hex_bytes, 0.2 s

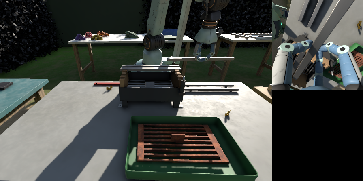R 320 221 690, 2 99 14, -5 14 -99, 12, tips 0 -21 145, 6 9 141, -5 9 141. Base. Camera 451, -1 50 87, 100 2 0

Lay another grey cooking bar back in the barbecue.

5518227A98127FD821FFF800800800800800800800800800800800800
